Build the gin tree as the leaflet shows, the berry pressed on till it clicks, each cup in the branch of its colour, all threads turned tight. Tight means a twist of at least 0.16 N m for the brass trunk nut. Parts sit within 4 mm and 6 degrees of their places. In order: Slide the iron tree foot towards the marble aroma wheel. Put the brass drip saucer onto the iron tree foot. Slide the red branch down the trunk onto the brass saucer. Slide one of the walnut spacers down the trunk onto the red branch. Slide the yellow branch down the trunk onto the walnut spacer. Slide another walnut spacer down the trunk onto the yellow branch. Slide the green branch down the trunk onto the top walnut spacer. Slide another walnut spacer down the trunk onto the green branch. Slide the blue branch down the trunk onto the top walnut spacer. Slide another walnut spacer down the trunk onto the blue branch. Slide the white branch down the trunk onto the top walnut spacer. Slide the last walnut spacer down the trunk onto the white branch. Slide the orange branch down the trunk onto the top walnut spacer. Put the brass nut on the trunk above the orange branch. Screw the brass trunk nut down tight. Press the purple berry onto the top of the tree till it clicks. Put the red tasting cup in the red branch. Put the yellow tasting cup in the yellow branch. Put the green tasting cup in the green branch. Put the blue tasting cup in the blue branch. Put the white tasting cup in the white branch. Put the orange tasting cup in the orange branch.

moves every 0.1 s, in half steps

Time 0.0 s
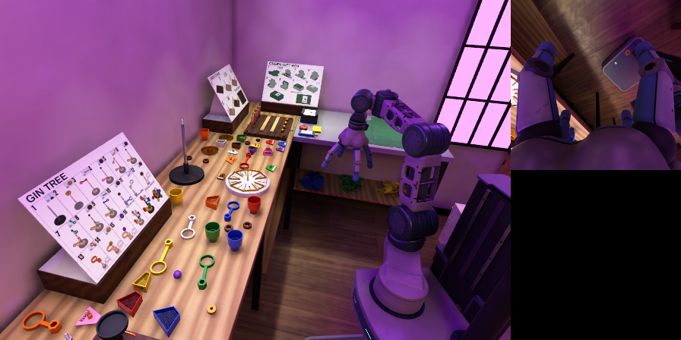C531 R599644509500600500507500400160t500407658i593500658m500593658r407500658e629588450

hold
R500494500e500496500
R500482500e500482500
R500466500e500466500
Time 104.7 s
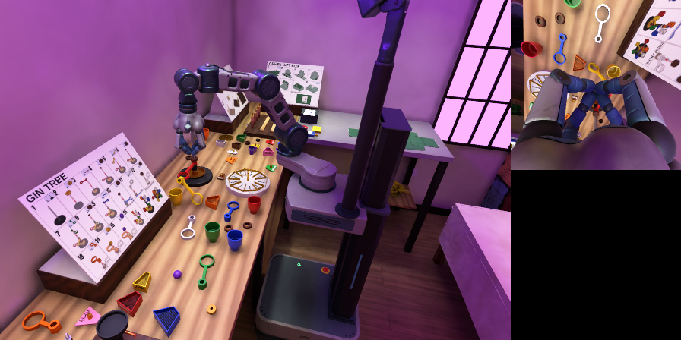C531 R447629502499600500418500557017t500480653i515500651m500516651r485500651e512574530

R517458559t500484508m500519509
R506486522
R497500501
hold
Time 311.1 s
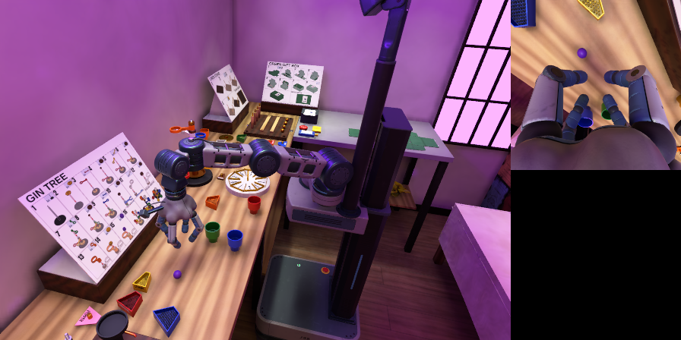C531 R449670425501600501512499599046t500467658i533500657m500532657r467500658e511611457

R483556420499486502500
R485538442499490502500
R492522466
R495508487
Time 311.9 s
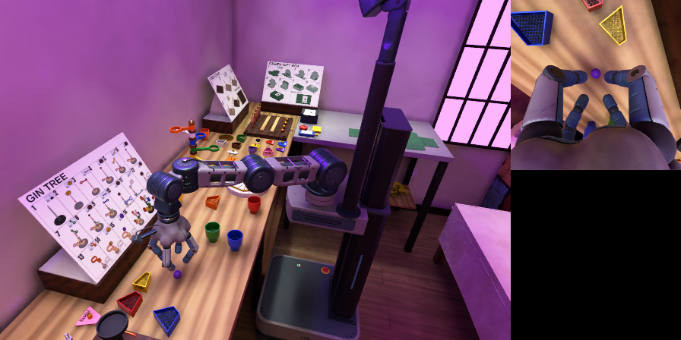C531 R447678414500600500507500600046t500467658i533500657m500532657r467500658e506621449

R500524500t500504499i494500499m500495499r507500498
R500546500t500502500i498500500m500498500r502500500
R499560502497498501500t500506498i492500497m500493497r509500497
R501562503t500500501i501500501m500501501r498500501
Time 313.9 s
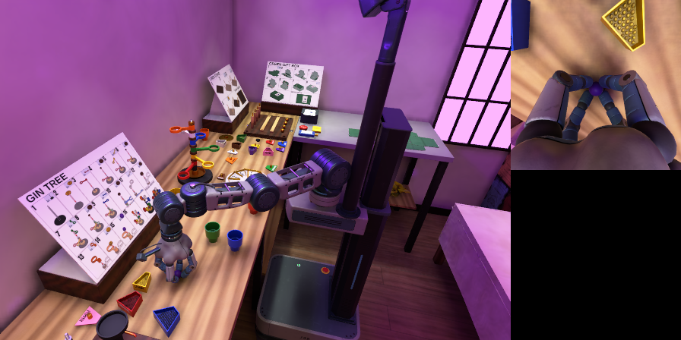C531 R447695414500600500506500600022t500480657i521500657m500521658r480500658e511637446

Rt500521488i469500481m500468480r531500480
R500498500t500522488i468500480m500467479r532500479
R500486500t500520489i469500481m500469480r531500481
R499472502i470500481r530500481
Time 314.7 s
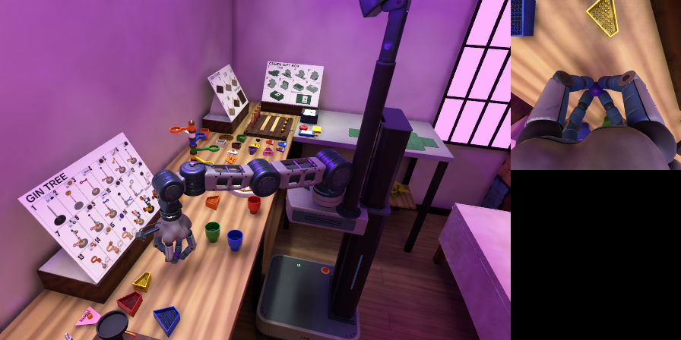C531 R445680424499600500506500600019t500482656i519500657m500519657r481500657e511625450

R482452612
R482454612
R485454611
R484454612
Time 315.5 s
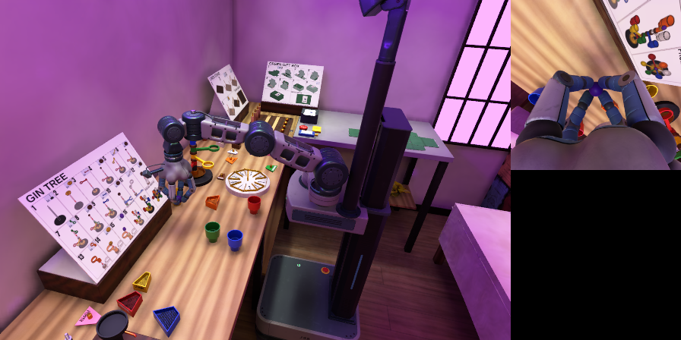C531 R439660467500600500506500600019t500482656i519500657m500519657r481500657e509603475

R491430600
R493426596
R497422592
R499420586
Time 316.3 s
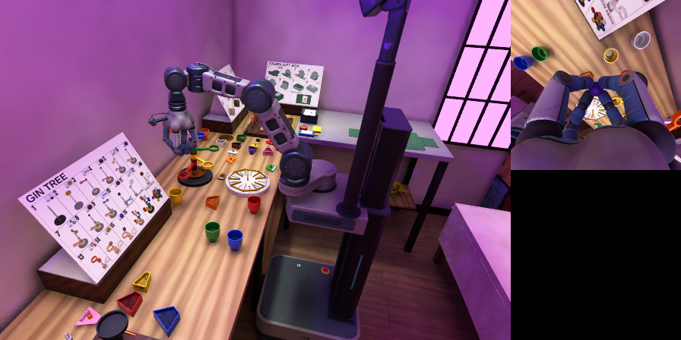C531 R438629502500600500506500600019t500482656i519500657m500519657r481500657e507574495

R501478529
R501486518
R500488515e505482535
R498488516e504482547
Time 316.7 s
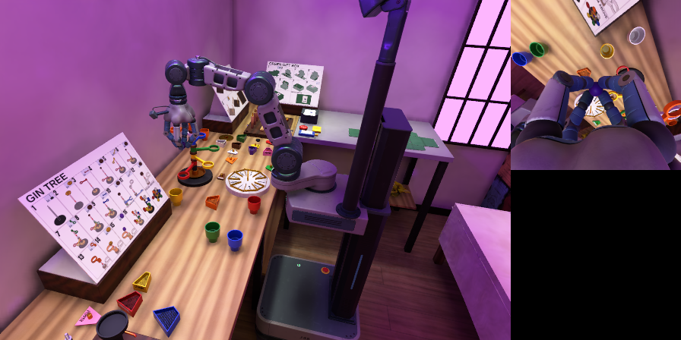C531 R438625506500600500506500600019t500482656i519500657m500519657r481500657e508569502

R499488519e505484561
R501488518e508490555
R504488517e506494537
R505488513e505498519
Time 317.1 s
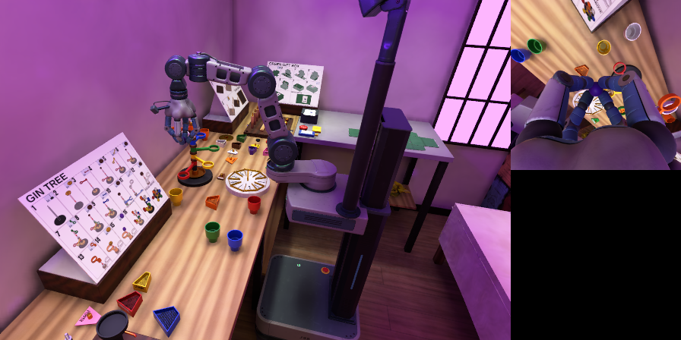C531 R438622510500600500507500600019t500482656i519500657m500519657r481500657e509567513

R501486513e502500512
R501478529e498502514
R499462565
R497452596
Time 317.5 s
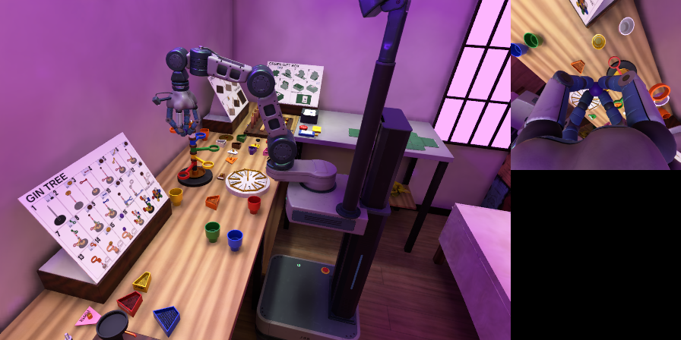C531 R438617517500600500506500600019t500482656i519500657m500519657r481500657e509567517

R496460613
R495476617
R492494618
R492508618
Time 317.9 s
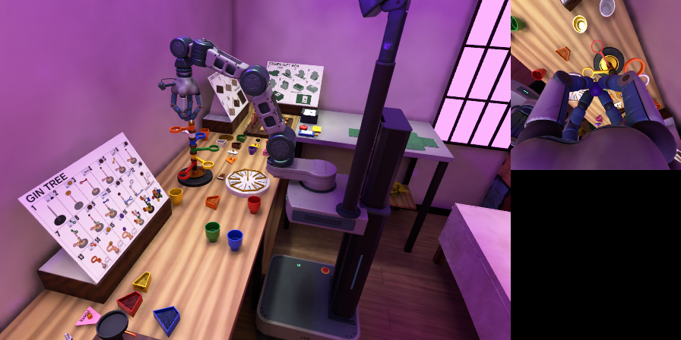C531 R437612544500600500506500600019t500482656i519500657m500519657r481500657e504570528

R492518614
R495522595
R496518568
R497512538
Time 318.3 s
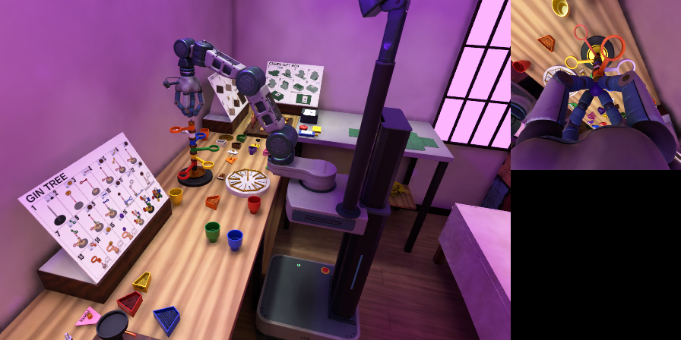C531 R436616562500600499506501600019t500482656i519500657m500519657r481500657e500573539

R498506514
Rt500519490m500468480
hold
hold
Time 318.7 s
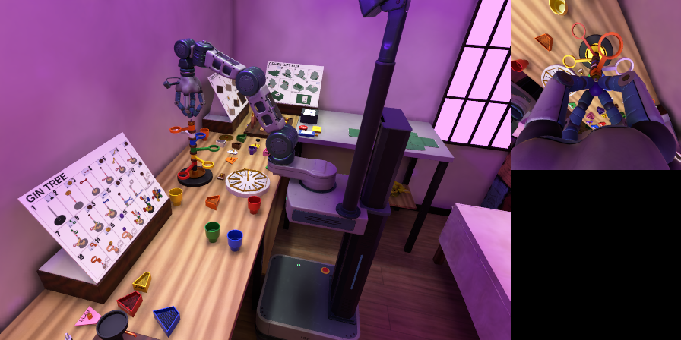C531 R436616563500600500506500600019t500481657i519500657m500519657r481500657e500574540

R500506500
R500512500m500469480
R500516500
R500516500
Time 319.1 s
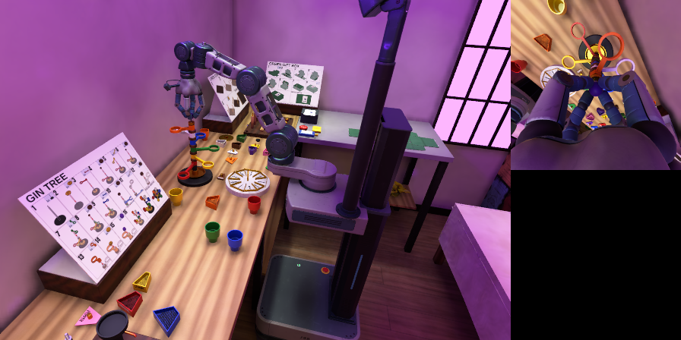C531 R436619563500600500506500600019t500481657i519500657m500519657r481500657e501573539

R500516500
R500512500
R500506500
hold
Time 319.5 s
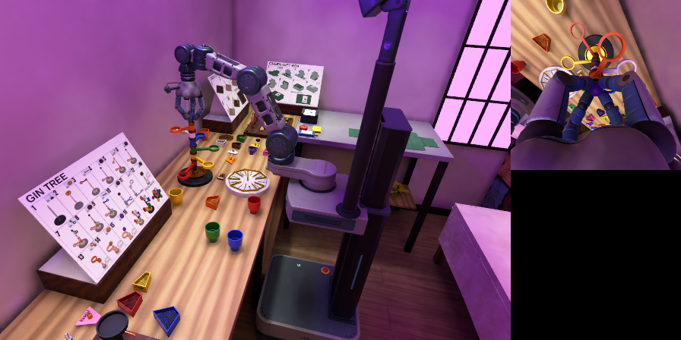C531 R436621563500600500506500600019t500481657i519500657m500519657r481500657e501573539

hold
R500508500
R500514500
R500516500
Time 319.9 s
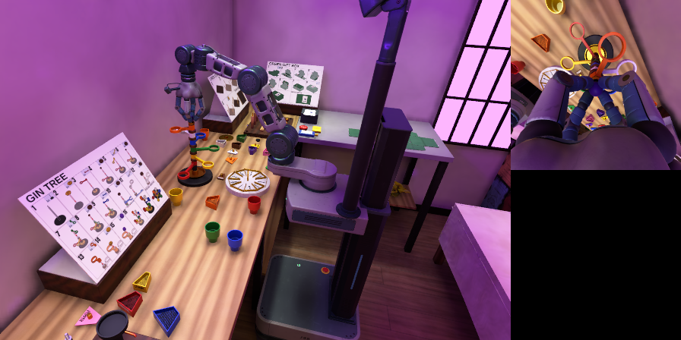C531 R436622563500600500506500600018t500482656i519500657m500519657r481500657e502572539

R500522500
R500522500m500468479
Rt500521488i469500480m500469480r531500480
R497514501
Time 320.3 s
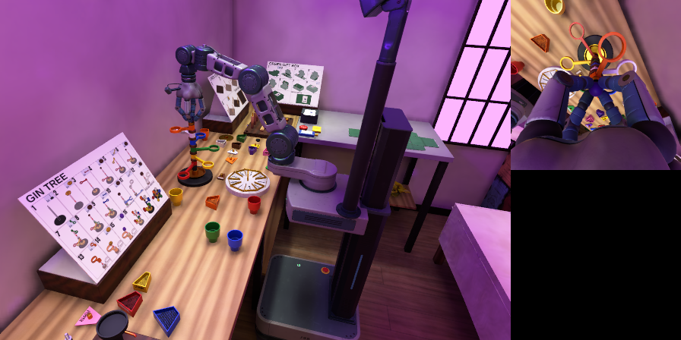C531 R436622563499600500506500600018t500482656i519500657m500519657r481500657e502572538

R497506501
R500500500i468500479m500468479
R500494500
hold
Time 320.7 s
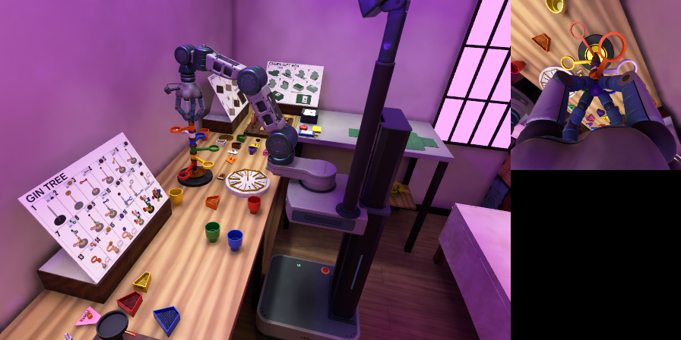C531 R436622563500600500506500600018t500481656i519500657m500519657r481500657e502573539

R500494500
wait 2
Rt500511494i483500491m500483491r517500491
Rt500501500i501500500m500500499r501500500
Rt500498500i502500500m500502500r498500500
Rt500496500i504500500m500504500r496500500
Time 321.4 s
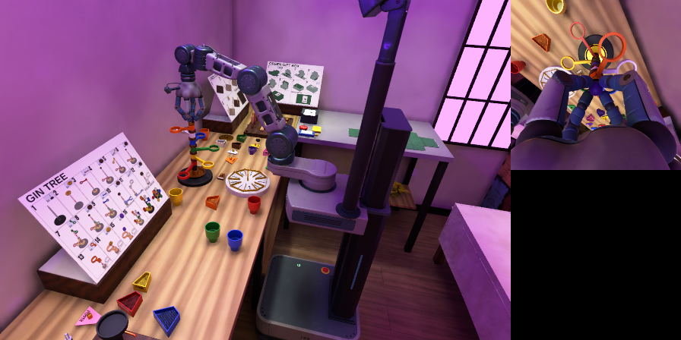C531 R436621563500600500506500600023t500479657i521500657m500522657r479500658e502572539

Rt500490500i510500500m500510500r490500500
Rt500476500i522500500m500523500r476500499
Ri522500500m500522500r478500500
hold
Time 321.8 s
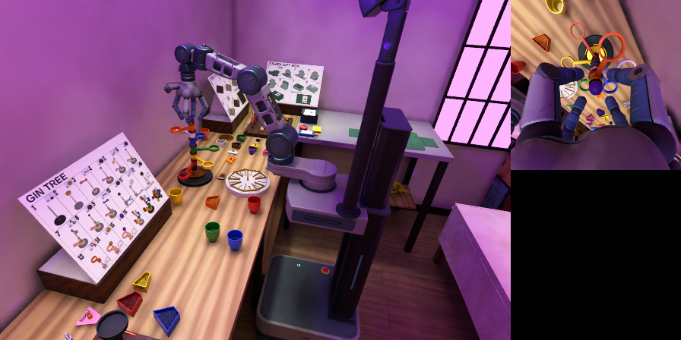C531 R436621563500600500506500600065t500457657i541500657m500542658r458500657e502573539

Rt500495500
R500500500m500502500r498500500
R500492500
R501478498
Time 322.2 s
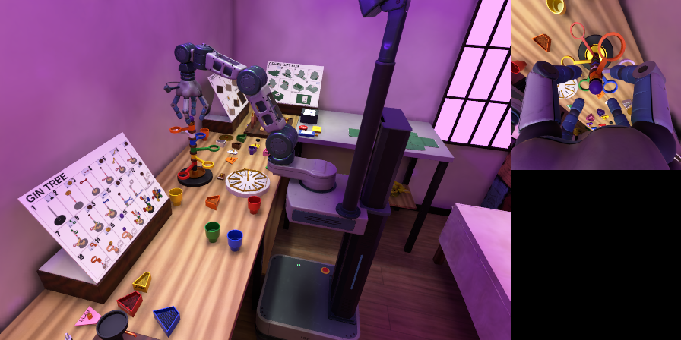C531 R436620563500600500506500600072t500455657i545500657m500546657r455500658e501573539

R514458488502496510500
R533442468507490525500
R554436449513486536500
R565448436519482543500e665458421
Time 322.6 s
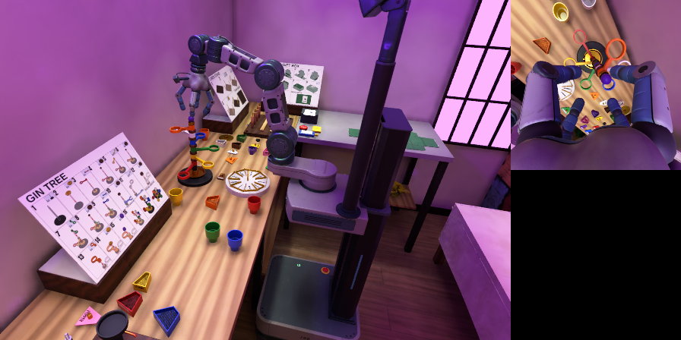C531 R441609557485599505500495600072t500455657i546500657m500546657r455500658e517565532

R564476434522480541500e664482408
R552522426523478529500
R538566434521478511500
R524594443513480484500
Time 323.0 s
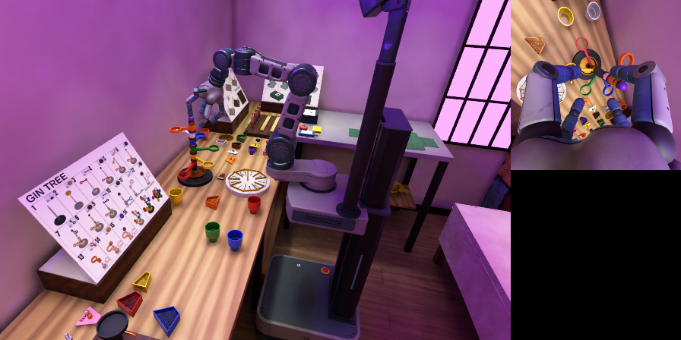C531 R452613543462591515487478597072t500455657i546500657m500546657r455500658e545564514

R516596446503480460500
R510586444493478443500
R510570446488480441500
R509548458486484451500
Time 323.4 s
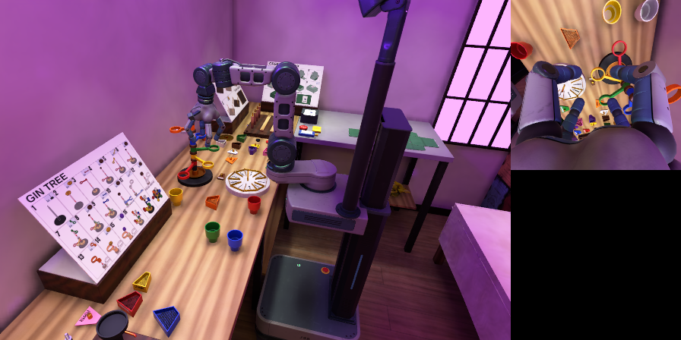C531 R456632530497600508465492593072t500455657i546500657m500545657r455500658e530563513

R507530473488490467500
R505512489493496484500
hold
hold
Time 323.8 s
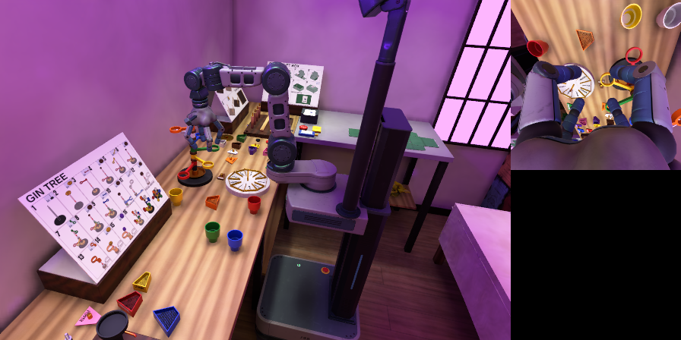C531 R457635527508600504461499592072t500455657i546500657m500545657r455500658e522564514

R500500500500500500500
hold
hold
hold
B498500505
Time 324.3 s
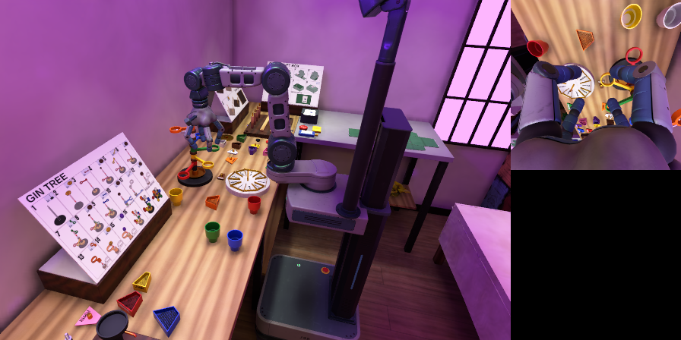C531 R457635527508600504461500592072t500455657i546500657m500545657r455500658e522564514

B494500515
B489500529
B485499543
R501498498 B481499554
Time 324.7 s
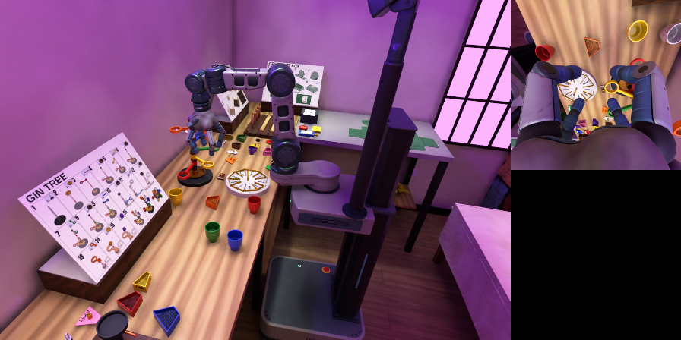C531 R460635516508600504454500589072t500455657i546500657m500545657r455500658e526564507

B477499562
R503500499 B474498567
R503500499 B473498572
B473498572
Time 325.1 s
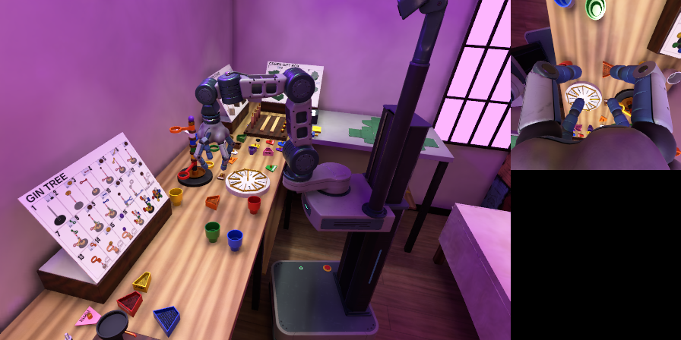C531 R473635488507600506437500577072t500455657i546500657m500545657r455500658e539564493

B473498570
B475498566
B478499559
B481499549
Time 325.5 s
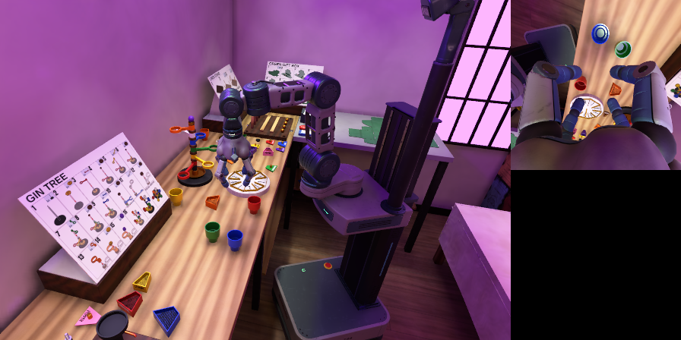C531 R492635463505600507422499563072t500455657i546500657m500545657r455500658e555564482

B485499539
B489499527
R497500501 B494500513
R497500503 B495500501
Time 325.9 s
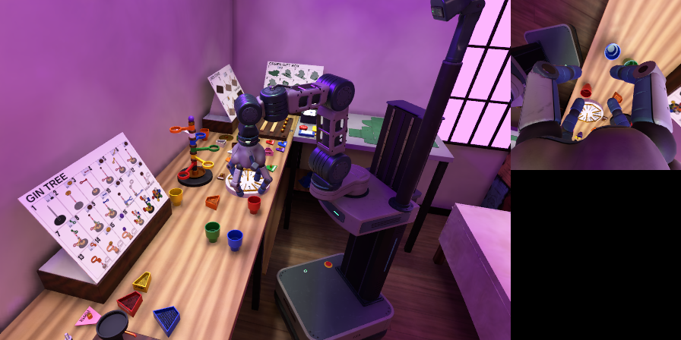C531 R501635454504600508417499556072t500455657i546500657m500545657r455500658e563564478

B487500493
B473500487
B461500481
B451501476
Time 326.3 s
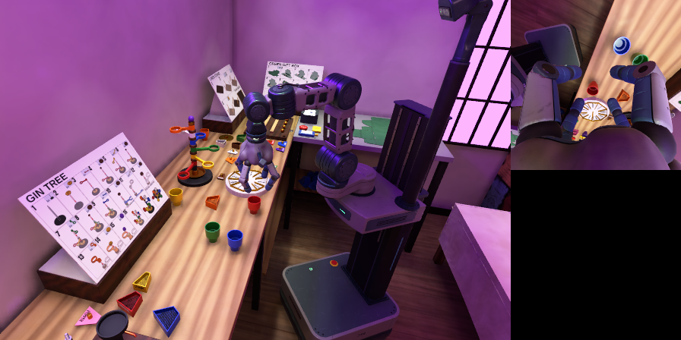C531 R510635461505600508419500558072t500455657i546500657m500545657r455500658e572564484

R499500502 B444501472
B441502472
B441502472
B443501474
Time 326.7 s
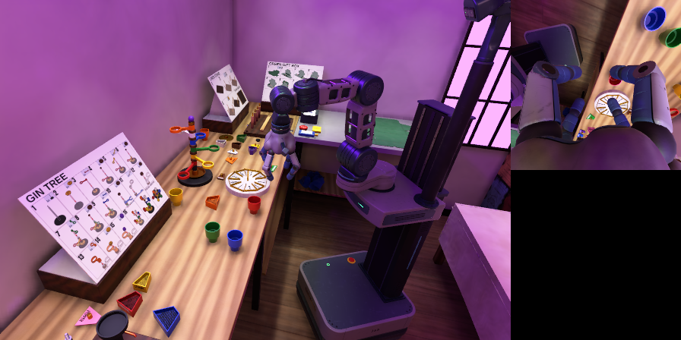C531 R530635480505600507424499565072t500455657i546500657m500545657r455500658e594564496

B449501479
B459501481
B470501486
B483500493
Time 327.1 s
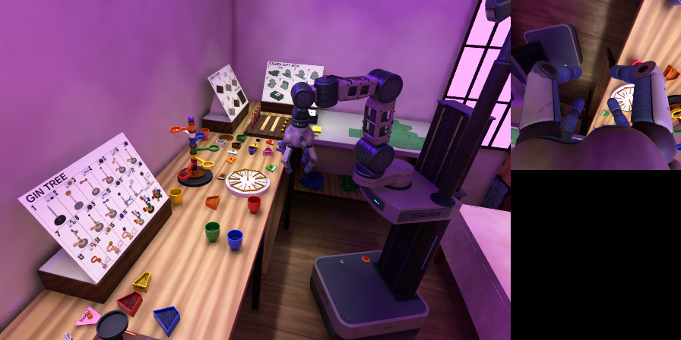C531 R546635491506600507428499570072t500455657i546500657m500545657r455500658e611564504

B495500497
B503500490
B506500475
B508500459
